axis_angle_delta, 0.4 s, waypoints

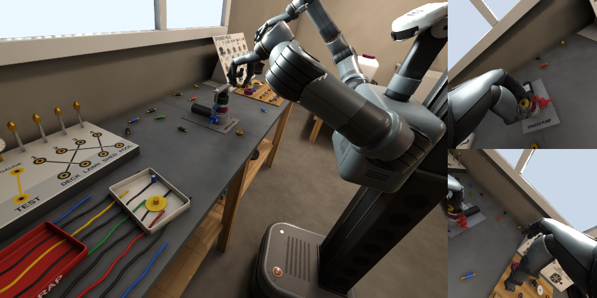R 479 -356 295, 0 0 -100, 100 0 0, 96, tips 17 -13 122, 29 106 123, 6 107 125, -18 107 121. L 537 -108 173, 4 0 -100, -100 -2 -4, 17, tips 16 -26 124, 25 -60 125, 6 -60 125, -13 -42 57. Base. Camera 365 735 442, 18 -80 -57, -94 -30 13

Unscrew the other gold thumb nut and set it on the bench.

right position: 0.0 0.0 0.0; rotation: -1.00 0.04 -0.05 0.1; thumb: 0.0 0.0 0.0
left position: -5.5 1.5 -9.2; rotation: 0.00 0.02 -1.00 19.7; gripper: 0.3; thumb: 0.1 -1.4 -0.3; index: 0.0 0.6 -0.2; middle: 0.0 0.7 -0.3; ring: 0.0 0.1 0.0
base: 0.0 0.0 0.0
